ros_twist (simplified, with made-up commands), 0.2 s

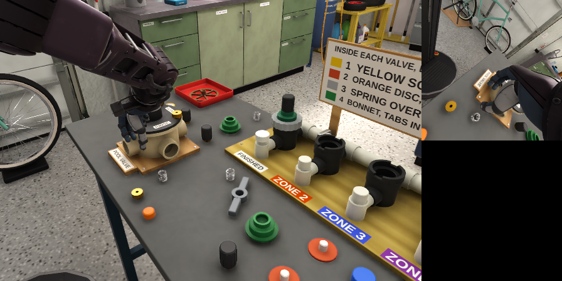R 329 -313 117, 0 0 -100, 16 99 0, 36, tips 12 15 104, 20 64 105, 5 64 105, -8 34 56, -18 32 50. Base. Camera -13 -812 471, 65 55 -53, 62 -78 -5

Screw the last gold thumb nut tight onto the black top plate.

twist: {linear: {x: -0.123, y: -0.080, z: -0.164}, angular: {x: 0.01, y: 0.00, z: 0.42}}
gripper: {position: 0.036}
thumb: {thumb_x: 0.000, thumb_y: 0.000, thumb_z: 0.000}
index: {index_x: 0.000, index_y: 0.000, index_z: 0.000}
middle: {middle_x: 0.000, middle_y: 0.000, middle_z: 0.000}
ring: {ring_x: 0.000, ring_y: 0.000, ring_z: 0.000}
little: {little_x: 0.000, little_y: 0.000, little_z: 0.000}
cmd_vel: {linear: {x: 0.000, y: 0.000}, angular: {z: 0.00}}
